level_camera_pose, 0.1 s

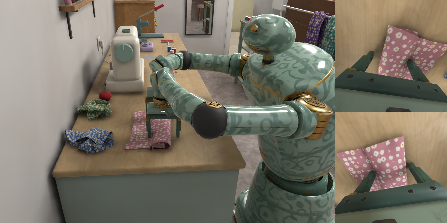R -27 533 1010, 0 100 0, 100 0 5, 94. L -15 533 860, 0 100 0, -100 0 -4, 94. Base. Camera 686, 0 46 89, 100 0 0
R493633503500600500600500505094 L496633465500600500400500496094 B500500500

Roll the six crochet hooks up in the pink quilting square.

R493634503 L496634465
